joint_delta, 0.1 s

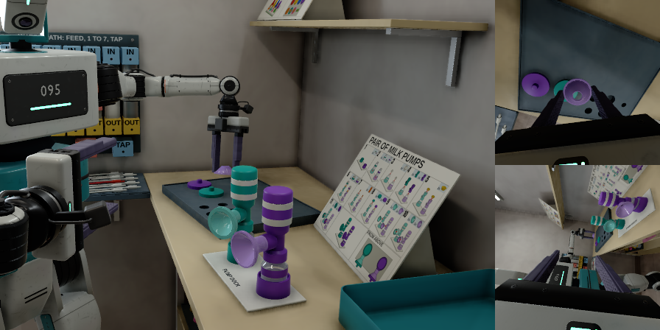R joints 80 55 -88 72 -4 90 -7, 452 -167 311, -31 95 -1, 0 -1 -100, 90. L joints 103 122 -99 93 94 -94 54, 178 632 105, 6 -17 -98, 99 -14 9, 69. Torso joints 381. Base. Camera 999 -733 529, -46 85 -25, 87 49 3

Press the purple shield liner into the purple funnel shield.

R501500500500500500501500 L520501499557555487561491 B500500500
